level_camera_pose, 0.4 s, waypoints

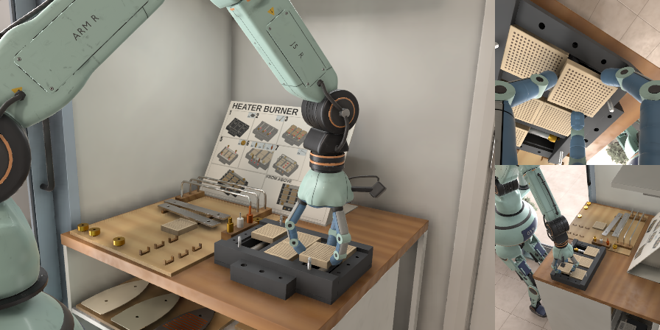R 142 339 766, 1 100 1, -60 2 -80, 57, tips 0 -34 146, 33 19 146, -33 19 146. Base. Camera 405, 0 24 97, 100 -2 0
R535585442501600501440502420057t500500500i500500500m500500500 B500500500

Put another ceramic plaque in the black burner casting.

R535586442505600506440508421042t500501500i486498497m513498497
